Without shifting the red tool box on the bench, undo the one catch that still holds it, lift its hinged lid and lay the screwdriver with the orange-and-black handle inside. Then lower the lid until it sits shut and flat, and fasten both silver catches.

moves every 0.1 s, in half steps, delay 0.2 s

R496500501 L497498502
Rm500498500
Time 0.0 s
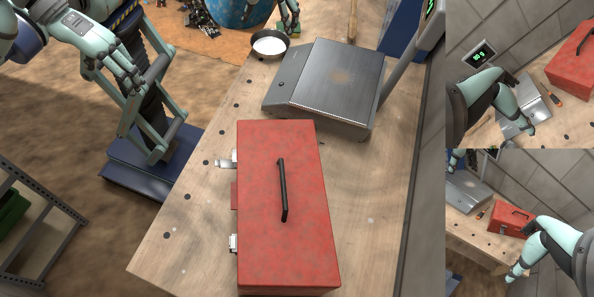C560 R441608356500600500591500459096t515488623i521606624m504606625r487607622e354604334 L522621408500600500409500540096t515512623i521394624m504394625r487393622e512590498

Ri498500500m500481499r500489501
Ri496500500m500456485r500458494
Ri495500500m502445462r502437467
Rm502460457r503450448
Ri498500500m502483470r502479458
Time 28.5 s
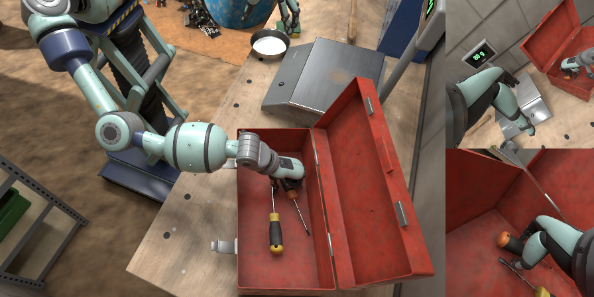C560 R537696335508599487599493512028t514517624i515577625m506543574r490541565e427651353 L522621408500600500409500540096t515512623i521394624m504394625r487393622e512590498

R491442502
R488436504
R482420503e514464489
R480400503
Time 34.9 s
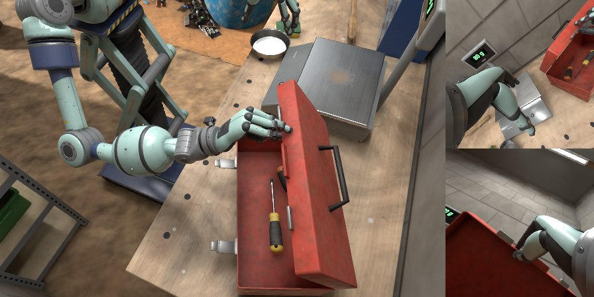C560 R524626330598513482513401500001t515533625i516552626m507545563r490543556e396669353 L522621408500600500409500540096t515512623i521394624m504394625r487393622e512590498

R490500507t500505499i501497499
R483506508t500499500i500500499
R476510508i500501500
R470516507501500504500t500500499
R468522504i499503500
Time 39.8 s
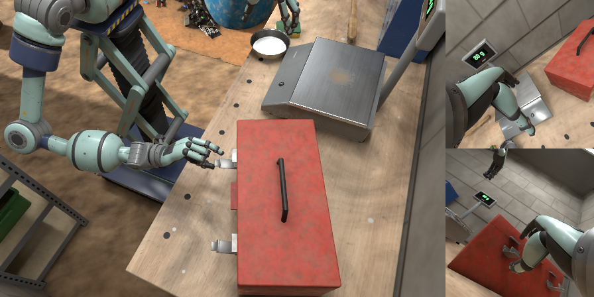C560 R487675343591534475535406499040t515509624i515585625m507543574r490540566e352674368 L522621408500600500409500540096t515512623i521394624m504394625r487393622e512590498

hold
hold
R509482496
R523466490501502504500
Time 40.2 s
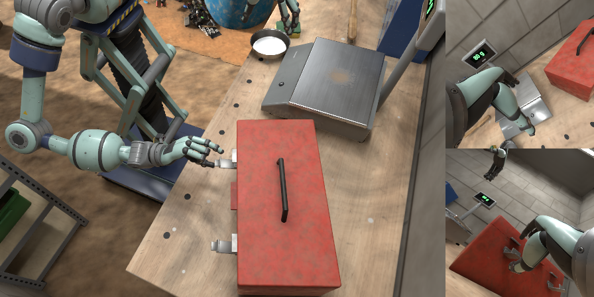C560 R486675344591533475534406499040t515509624i515585625m507543574r490540566e352675368 L522621408500600500409500540096t515512623i521394624m504394625r487393622e512590498

R523456490499502516500
R516452498499500526500
R514454502500500533500t500501500
R517464502500500540500t500502500
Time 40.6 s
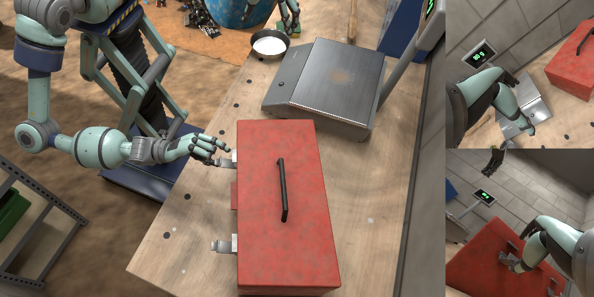C560 R491669342588540475541409499041t515508624i515585625m507543574r490540566e356678370 L522621408500600500409500540096t515512623i521394624m504394625r487393622e512590498

R520476500501500544500
R523482498502502546500t500503500
R526486498502502549500
R526490498502502549500
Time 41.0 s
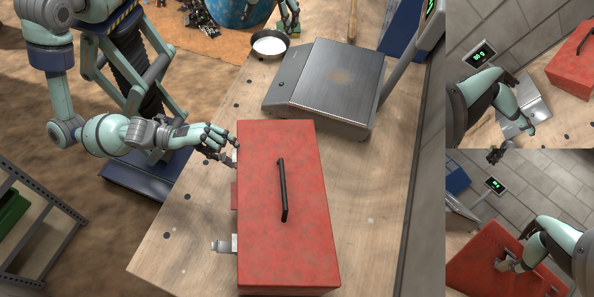C560 R494663342573564475565424499041t515508624i515585625m507543574r490540566e370687379 L522621408500600500409500540096t515512623i521394624m504394625r487393622e512590498

R523488498501502547500
R519484498501500544500t500502500
R512486499502500539500
R500500500502500526500
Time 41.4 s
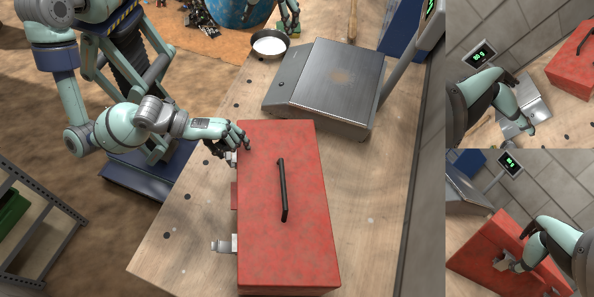C560 R499661342547585476587451497040t515509624i515585625m507543574r490540566e388682369 L522621408500600500409500540096t515512623i521394624m504394625r487393622e512590498

R491514502501500514500
R484526502t500499500i500499500
R481538502
R483548500i501492501
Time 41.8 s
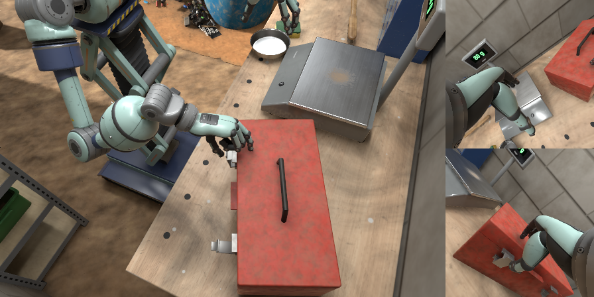C560 R499661342533591476594465497041t515511624i514589625m507543574r490540566e396676361 L522621408500600500409500540096t515512623i521394624m504394625r487393622e512590498

R486548498i503486502
R493542498i504480503
Ri505474503
Ri506469503
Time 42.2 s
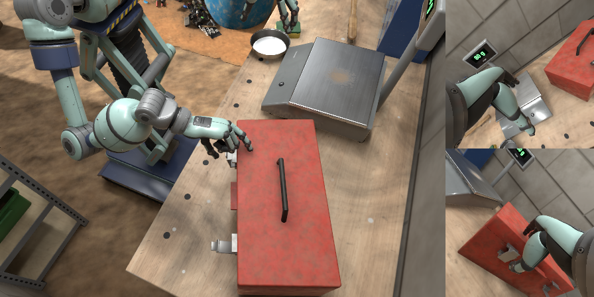C560 R496664342537590475592461498049t515509624i511602622m507543574r490540566e390678363 L521621409500600500409500540096t515512623i521394624m504394625r487393622e512590498

Ri506466502
Rt500501500i507463502
R498536497t502517500
Rt502522501
Rt503525498i506465501
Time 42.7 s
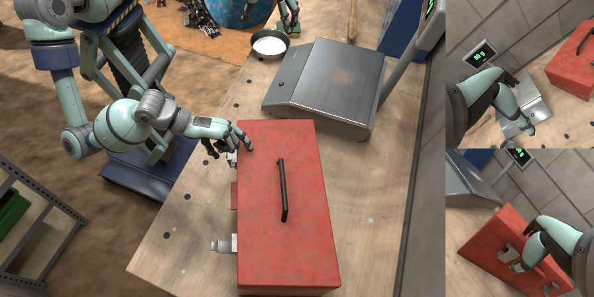C560 R497664342538589475592460498048t515509624i511601623m507543574r490540566e390679364 L522621409500600500409500540096t515512623i521394624m504394625r487393622e512590498

Rt503525496
Rt504528492
Rt502528490
Rt500528489
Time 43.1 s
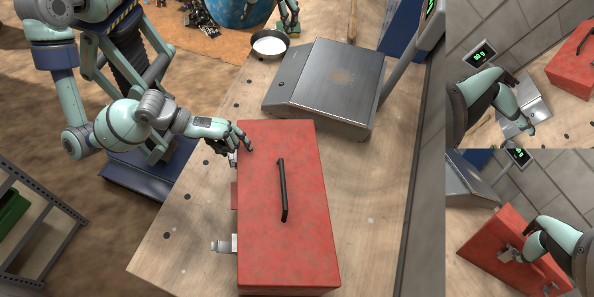C560 R497664342538589475592460498022t517535624i512600623m507543574r490540566e390679364 L522621409500600500409500540096t515512623i521394624m504394625r487393622e512590498

Rt499528488
Rt498527487
Rt499527487
hold
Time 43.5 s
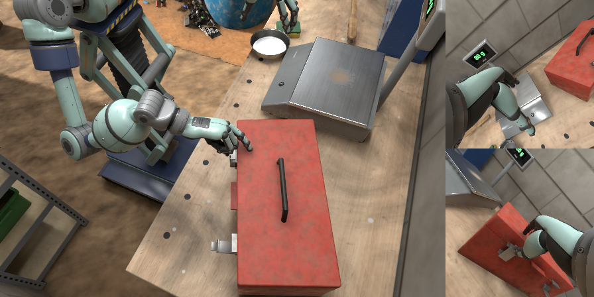C560 R496664342538589475592460498014t516544623i512603622m507543574r490540566e389679364 L521621409500600500409500540096t515512623i521394624m504394625r487393622e512590498

hold
R496514498502500509500t499507496i506465503
R488494497501500502500t499503498i503484503
R474486482502498489500t501498501i499503499
R455486461501498474500t501493503i497511497
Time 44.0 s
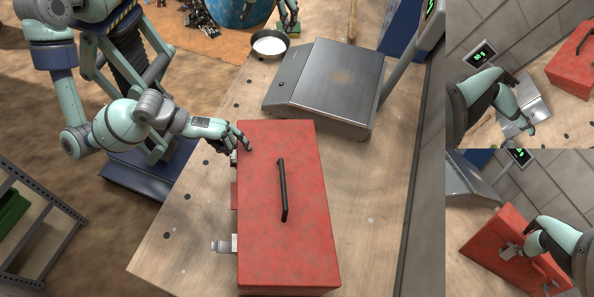C560 R495664342538589475592460497009t514548622i512600623m507543574r490540566e389679364 L521621408500600500409500540096t515512623i521394624m504394625r487393622e512590498

R444490432498500461500t501494502i498511498e435516524
R442508413498502454500t500487501i501504500e434514532
R455530404496504455500t500481501i503501501e445508524
R468548401493506460500t500480501i503498502e459496506
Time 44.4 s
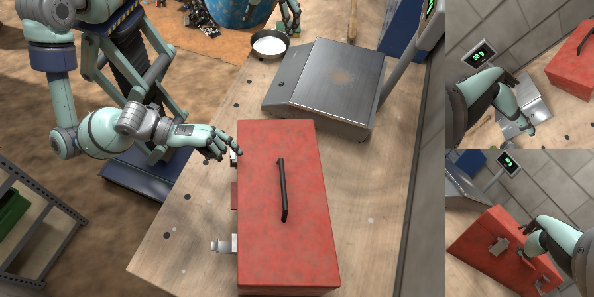C560 R489661334553581475583445498013t515545623i511604622m507543574r490540566e377681367 L522621408500600500409500540096t515512623i521394624m504394625r487393622e512590498

R477552410493506468500t500483501i502497502e480492493
R478544418495508474500t500486501i501496502e519508506
R480536427496508475500t500488500i500496501e565528526
R490532427495506474500i500496501e607536535
